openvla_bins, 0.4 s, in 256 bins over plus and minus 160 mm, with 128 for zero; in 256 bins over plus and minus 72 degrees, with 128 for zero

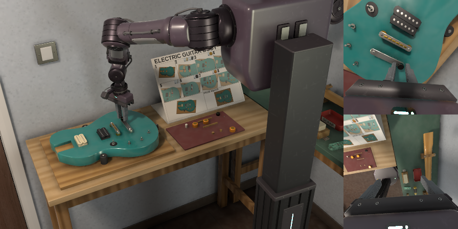R 509 -351 1748, 3 85 52, 93 -22 30, 110. L -210 9 1806, 3 85 52, -76 -32 56, 25. Base. Camera 1045, -3 -85 -52

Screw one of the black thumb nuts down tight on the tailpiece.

128 128 128 128 128 128 255 128 128 128 125 55 83 58 128 128 128
